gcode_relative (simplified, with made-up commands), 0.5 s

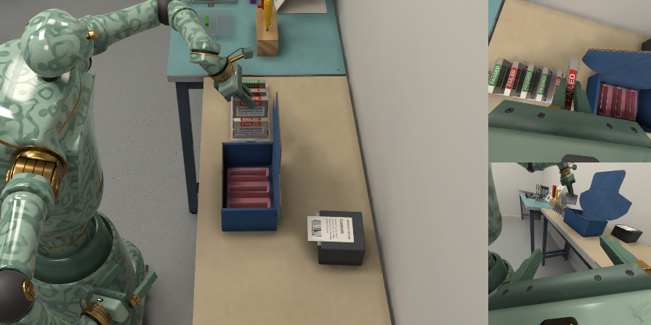R 288 -325 91, 50 86 -7, 80 -43 42, 110. L 573 181 171, 57 0 -82, 0 -100 0, 15. Base. Camera 537 -1103 1375, 1 66 -75, 100 -1 0

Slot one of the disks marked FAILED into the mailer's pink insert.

T2 G91 G1 X-0.9 Y-115.8 Z-2.4 A0.3 B0.0 C0.2 S0.1
